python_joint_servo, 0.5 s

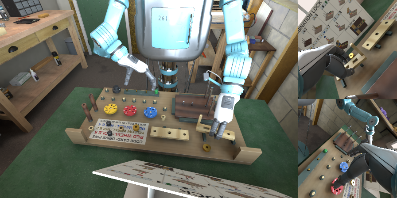R joints 35 20 -22 105 62 -98 -43, 434 -113 940, 0 0 -100, 10 100 0, 96, tips 15 -12 123, 21 106 124, 4 106 125. L joints 33 16 -23 89 18 -71 10, 573 180 866, 2 0 -100, -98 21 -2, 25, tips 16 -28 124, 24 -68 125, 7 -68 125. Torso joints 343. Base. Camera 925 5 1306, -74 -12 -66, -14 99 -3
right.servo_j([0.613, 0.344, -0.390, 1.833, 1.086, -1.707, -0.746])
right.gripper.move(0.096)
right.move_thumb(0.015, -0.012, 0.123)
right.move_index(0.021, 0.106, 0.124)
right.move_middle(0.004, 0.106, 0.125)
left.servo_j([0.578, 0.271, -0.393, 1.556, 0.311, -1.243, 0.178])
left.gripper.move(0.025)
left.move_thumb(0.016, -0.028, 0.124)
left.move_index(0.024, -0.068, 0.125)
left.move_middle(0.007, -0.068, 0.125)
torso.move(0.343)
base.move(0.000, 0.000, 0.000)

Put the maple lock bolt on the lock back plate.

left.servo_j([0.646, 0.321, -0.447, 1.509, 0.623, -1.218, -0.173])
left.gripper.move(0.009)
left.move_thumb(0.018, -0.055, 0.113)
left.move_index(0.022, -0.055, 0.122)
left.move_middle(0.006, -0.055, 0.120)
